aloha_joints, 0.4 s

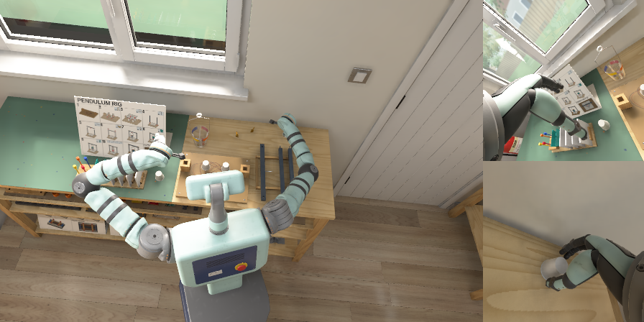R joints 56 61 -27 65 62 -88 84, 644 -526 33, 0 0 -100, 65 -76 0, 52, tips 13 7 105, 20 72 106, 6 71 105. L joints 107 67 -42 128 129 -136 131, 450 137 345, 18 0 -98, -98 0 -18, 81, tips 13 10 103, 18 -89 104, 3 -90 105. Torso joints 165. Base. Camera -348 122 1486, 50 -20 -84, -27 -96 7
[1.864, 1.168, -0.732, 2.240, 2.249, -2.376, 2.284, 1.00, 0.013, 0.010, 0.103, 0.018, -0.089, 0.104, 0.003, -0.090, 0.105, 0.970, 1.073, -0.479, 1.130, 1.088, -1.538, 1.469, 0.64, 0.013, 0.007, 0.105, 0.020, 0.072, 0.106, 0.006, 0.071, 0.105, 0.165, 0.000, 0.000, 0.000]

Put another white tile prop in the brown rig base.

[1.864, 1.168, -0.732, 2.240, 2.249, -2.376, 2.284, 1.00, 0.013, 0.010, 0.103, 0.018, -0.089, 0.104, 0.003, -0.090, 0.105, 0.958, 1.058, -0.487, 1.113, 1.061, -1.501, 1.464, 0.63, 0.013, 0.008, 0.105, 0.020, 0.071, 0.106, 0.006, 0.070, 0.105, 0.165, 0.000, 0.000, 0.000]
